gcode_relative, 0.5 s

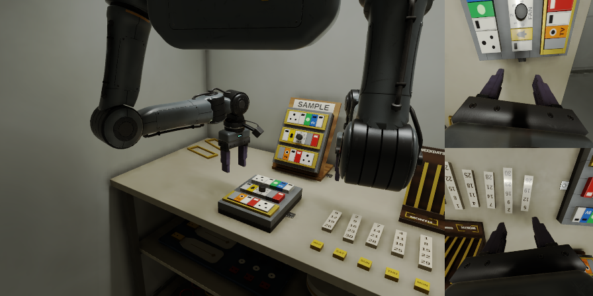R 241 -241 133, 0 -1 -100, 0 100 -1, 55. L 261 108 108, 0 0 -100, -87 49 0, 62. Base. Camera -576 -171 500, 87 33 -35, 35 -94 -1

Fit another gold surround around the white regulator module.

M100 (base) 37.5 5.7 -13.2
